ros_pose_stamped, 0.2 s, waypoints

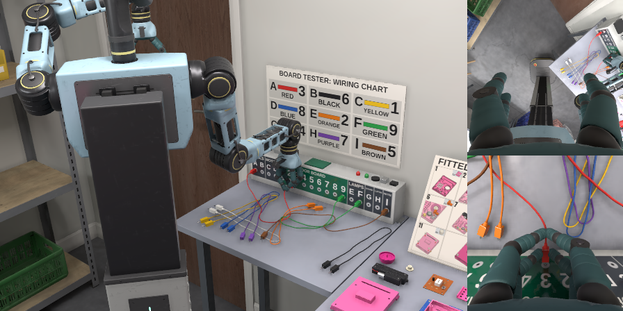R 358 -487 57, 0 0 -100, 72 69 0, 0, tips 19 -3 131, 19 6 132, -19 11 130, -19 -10 130. L 411 -31 530, 0 0 -100, 0 -100 0, 112, tips 19 66 131, 19 -66 131, -19 -66 131, -19 66 131. Base. Camera -1314 -152 936, 91 -8 -40, -11 -99 -5
right_pose: {position: {x: 0.3581, y: -0.4866, z: 0.0569}, orientation: {x: -0.391, y: -0.920, z: -0.001, w: 0.000}}
right_gripper: {position: 0.0000}
right_thumb: {thumb_x: 0.0189, thumb_y: -0.0029, thumb_z: 0.1306}
right_index: {index_x: 0.0186, index_y: 0.0062, index_z: 0.1318}
right_middle: {middle_x: -0.0186, middle_y: 0.0112, middle_z: 0.1304}
right_ring: {ring_x: -0.0186, ring_y: -0.0099, ring_z: 0.1304}
left_pose: {position: {x: 0.4105, y: -0.0315, z: 0.5302}, orientation: {x: -1.000, y: 0.000, z: 0.001, w: 0.001}}
left_gripper: {position: 0.1117}
left_thumb: {thumb_x: 0.0186, thumb_y: 0.0661, thumb_z: 0.1310}
left_index: {index_x: 0.0186, index_y: -0.0661, index_z: 0.1310}
left_middle: {middle_x: -0.0186, middle_y: -0.0661, middle_z: 0.1310}
left_ring: {ring_x: -0.0186, ring_y: 0.0661, ring_z: 0.1310}
base: {forward: 0.0000, left: 0.0000, turn_left: 0.000}

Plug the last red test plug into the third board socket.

right_pose: {position: {x: 0.3639, y: -0.4930, z: 0.0572}, orientation: {x: -0.391, y: -0.920, z: -0.001, w: -0.001}}
right_thumb: {thumb_x: 0.0187, thumb_y: 0.0255, thumb_z: 0.1101}
right_index: {index_x: 0.0186, index_y: -0.0358, index_z: 0.0958}
right_middle: {middle_x: -0.0186, middle_y: -0.0286, middle_z: 0.1007}
right_ring: {ring_x: -0.0186, ring_y: 0.0291, ring_z: 0.1005}
left_pose: {position: {x: 0.4103, y: -0.0310, z: 0.5303}, orientation: {x: -1.000, y: 0.000, z: 0.001, w: 0.001}}
